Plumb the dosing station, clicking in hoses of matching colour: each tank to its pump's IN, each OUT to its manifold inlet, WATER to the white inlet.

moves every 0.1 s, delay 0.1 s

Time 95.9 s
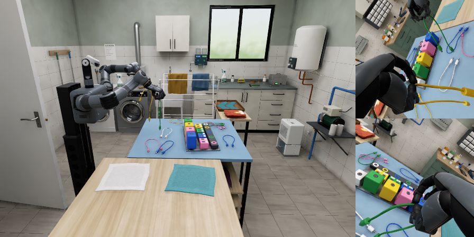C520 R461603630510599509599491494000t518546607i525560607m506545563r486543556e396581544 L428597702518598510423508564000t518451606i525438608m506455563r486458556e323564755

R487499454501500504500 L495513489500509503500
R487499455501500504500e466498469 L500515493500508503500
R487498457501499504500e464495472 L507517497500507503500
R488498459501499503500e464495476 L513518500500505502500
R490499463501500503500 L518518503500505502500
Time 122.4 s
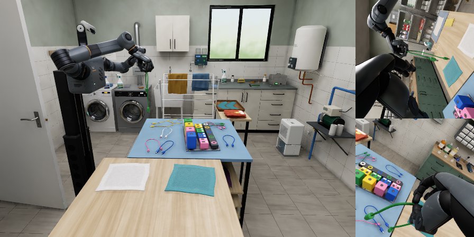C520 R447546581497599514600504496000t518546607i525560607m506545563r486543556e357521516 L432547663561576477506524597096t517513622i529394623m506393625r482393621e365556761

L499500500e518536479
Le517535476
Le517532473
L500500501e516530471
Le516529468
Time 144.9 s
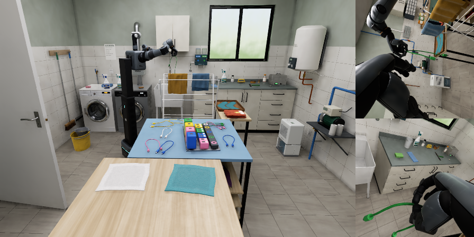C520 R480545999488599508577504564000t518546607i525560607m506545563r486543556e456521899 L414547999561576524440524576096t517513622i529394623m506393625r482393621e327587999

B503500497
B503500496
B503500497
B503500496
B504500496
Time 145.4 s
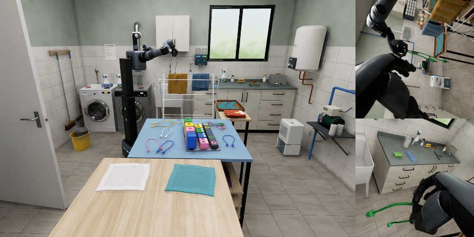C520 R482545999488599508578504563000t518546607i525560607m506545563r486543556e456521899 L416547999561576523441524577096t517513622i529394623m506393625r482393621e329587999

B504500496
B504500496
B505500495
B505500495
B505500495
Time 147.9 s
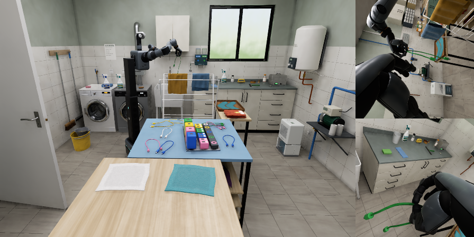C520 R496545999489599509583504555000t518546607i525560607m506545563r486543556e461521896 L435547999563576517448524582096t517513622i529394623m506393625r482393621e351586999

B503500497
B502500497
B502500498
B502500498
B502500498
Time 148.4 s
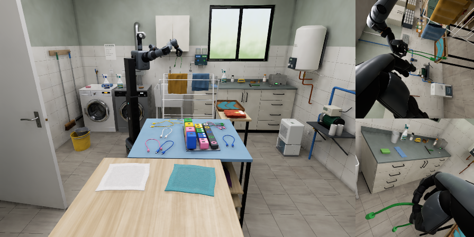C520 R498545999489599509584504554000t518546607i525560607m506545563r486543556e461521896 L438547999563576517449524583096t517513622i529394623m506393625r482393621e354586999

hold
B501500499
hold
B501500499
B505500495
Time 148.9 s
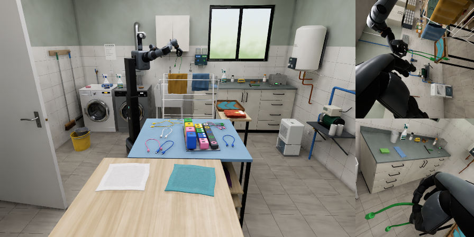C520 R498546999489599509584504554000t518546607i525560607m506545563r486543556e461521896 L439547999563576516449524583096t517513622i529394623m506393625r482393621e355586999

B514500486
B525500474
B535499464
R509504501 L509503501 B543499455
B550498449
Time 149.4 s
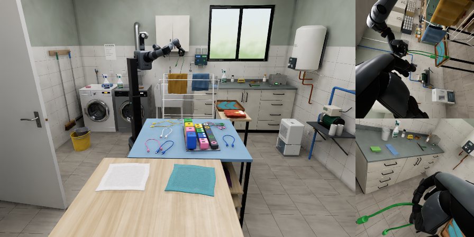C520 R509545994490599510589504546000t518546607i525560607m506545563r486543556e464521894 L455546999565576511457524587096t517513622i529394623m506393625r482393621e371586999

B555497443
R500499498 B559497439
L500499498 B561497438
B562497438
L501500499 B560496437
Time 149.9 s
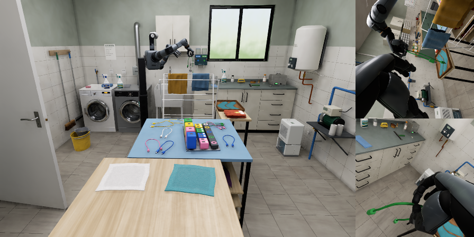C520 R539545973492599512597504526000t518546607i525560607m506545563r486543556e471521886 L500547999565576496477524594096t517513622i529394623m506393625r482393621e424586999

B557497441
B552497448
B546498455
B539498461
B530499471
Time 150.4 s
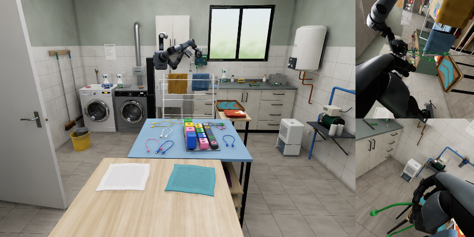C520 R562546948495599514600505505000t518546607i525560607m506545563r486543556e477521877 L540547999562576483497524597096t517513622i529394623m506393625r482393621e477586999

L495499502 B520499481
R496498502 B509499492
R496498503 L495498503
hold
hold
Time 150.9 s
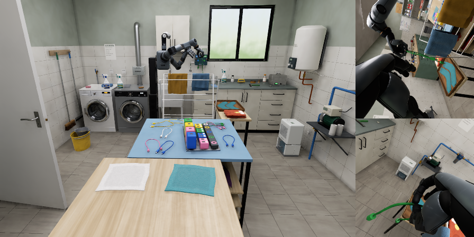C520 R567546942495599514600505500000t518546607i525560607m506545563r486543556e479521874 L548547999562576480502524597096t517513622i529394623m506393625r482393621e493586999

hold
hold
B500500500
hold
hold
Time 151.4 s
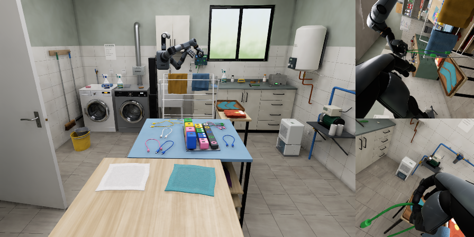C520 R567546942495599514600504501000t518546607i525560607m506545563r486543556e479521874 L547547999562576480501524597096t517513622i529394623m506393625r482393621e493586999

hold
hold
hold
hold
hold
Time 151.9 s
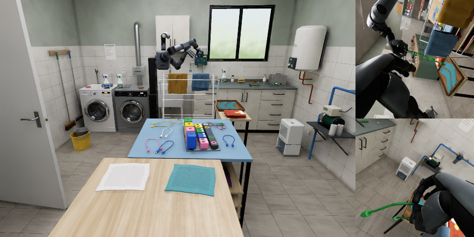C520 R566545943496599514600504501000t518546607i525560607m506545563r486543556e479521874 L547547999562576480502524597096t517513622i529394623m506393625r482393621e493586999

hold
hold
hold
hold
hold
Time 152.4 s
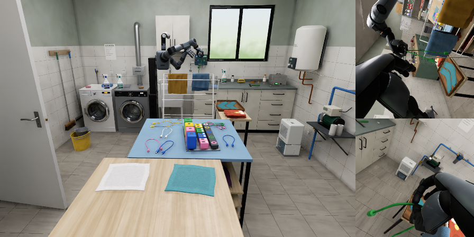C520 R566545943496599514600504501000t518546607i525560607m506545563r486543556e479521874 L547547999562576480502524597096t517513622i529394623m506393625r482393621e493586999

hold
hold
hold
hold
hold
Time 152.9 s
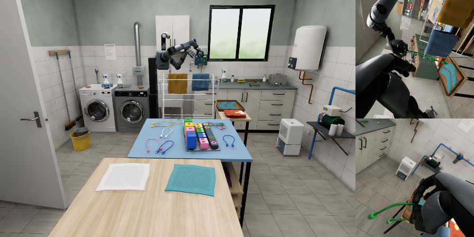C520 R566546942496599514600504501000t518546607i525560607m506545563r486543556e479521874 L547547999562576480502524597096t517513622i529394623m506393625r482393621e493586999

hold
hold
hold
hold
hold
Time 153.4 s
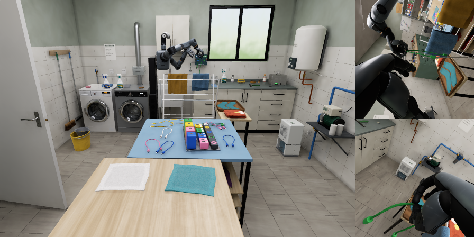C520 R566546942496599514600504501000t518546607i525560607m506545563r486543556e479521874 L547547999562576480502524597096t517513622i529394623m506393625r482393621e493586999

hold
hold
hold
hold
hold
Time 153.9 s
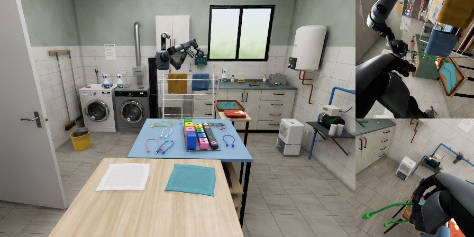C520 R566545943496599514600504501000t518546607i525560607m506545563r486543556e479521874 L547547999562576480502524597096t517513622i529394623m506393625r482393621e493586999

hold
hold
hold
hold
hold
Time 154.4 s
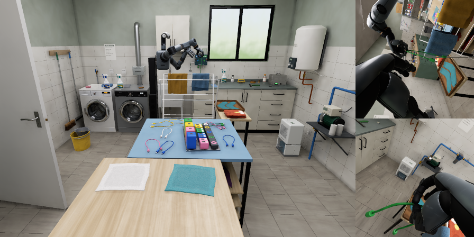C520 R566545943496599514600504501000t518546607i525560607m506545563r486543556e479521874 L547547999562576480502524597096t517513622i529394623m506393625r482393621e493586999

hold
hold
hold
hold
hold
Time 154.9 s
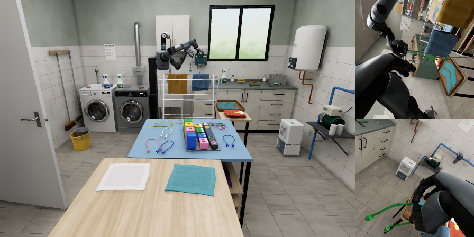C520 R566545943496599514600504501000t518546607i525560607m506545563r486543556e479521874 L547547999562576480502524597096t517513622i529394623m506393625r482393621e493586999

hold
hold
hold
hold
hold
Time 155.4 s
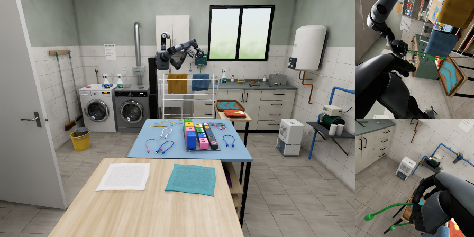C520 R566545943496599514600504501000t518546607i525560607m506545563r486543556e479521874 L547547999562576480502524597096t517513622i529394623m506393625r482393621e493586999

B505500500
B516500501
B528500502
B539500504
B548500505
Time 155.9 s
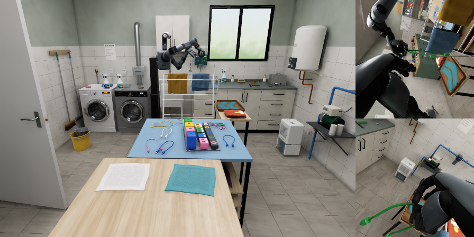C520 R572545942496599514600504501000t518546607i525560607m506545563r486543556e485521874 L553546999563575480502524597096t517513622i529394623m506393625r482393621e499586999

B554500505
B558501505
B559501505
B558501504
B555500502
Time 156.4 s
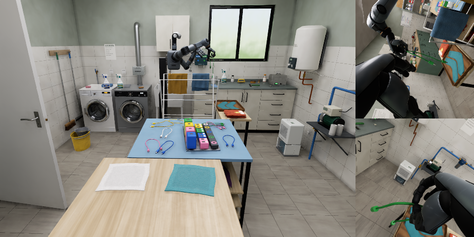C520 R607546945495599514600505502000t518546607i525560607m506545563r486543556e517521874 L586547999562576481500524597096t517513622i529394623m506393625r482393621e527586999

B549500502
B540500502
B530500502
B519500501
hold
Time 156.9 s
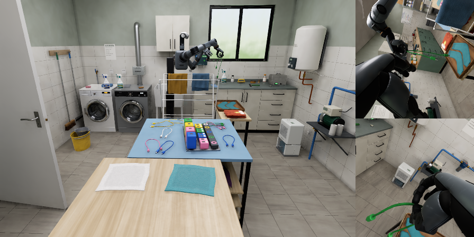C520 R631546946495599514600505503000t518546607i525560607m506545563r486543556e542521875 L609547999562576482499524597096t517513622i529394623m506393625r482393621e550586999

hold
B500500500
B503500499
B504500499
B505500500
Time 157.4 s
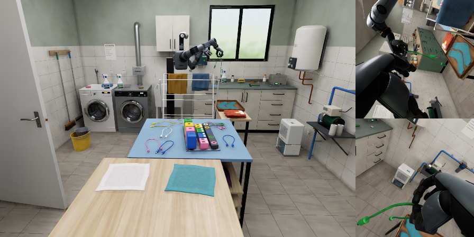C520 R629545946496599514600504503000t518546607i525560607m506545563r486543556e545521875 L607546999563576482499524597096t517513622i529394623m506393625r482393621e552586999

B506500500
B507500500
B507500500
B507500501
B508500501
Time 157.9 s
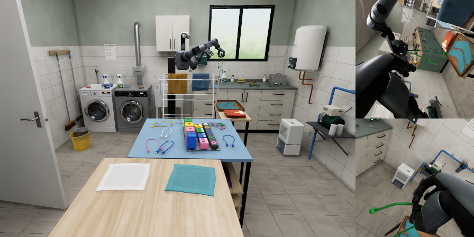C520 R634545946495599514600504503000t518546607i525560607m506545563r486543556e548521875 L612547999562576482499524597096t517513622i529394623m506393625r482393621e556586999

B509500501
B510500501
B511500501
B511500501
B510500501
